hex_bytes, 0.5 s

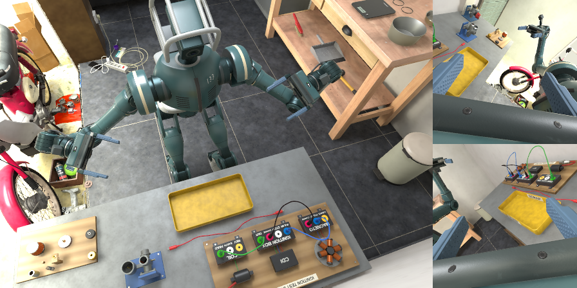R -349 779 409, 96 18 -19, -24 32 -92, 110. L 219 684 573, -85 21 -49, -53 -33 78, 110. Base. Camera 1050, 1 86 52, 100 -1 0

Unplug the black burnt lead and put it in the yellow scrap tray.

800800800800800800000800800800800800800000ABB8DF6CF
